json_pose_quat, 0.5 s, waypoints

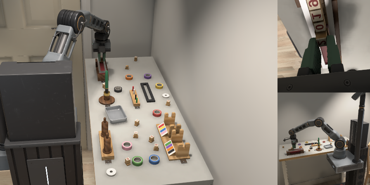R 543 -243 936, 1 0 -100, 2 -100 0, 14. Base. Camera -1121 -161 1729, 84 -15 -52, -15 -99 5
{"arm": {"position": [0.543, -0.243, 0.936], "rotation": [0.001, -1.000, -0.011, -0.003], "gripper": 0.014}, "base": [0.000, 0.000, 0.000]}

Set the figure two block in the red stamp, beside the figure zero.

{"arm": {"position": [0.545, -0.243, 0.924], "rotation": [0.002, -1.000, -0.011, -0.003], "gripper": 0.000}}
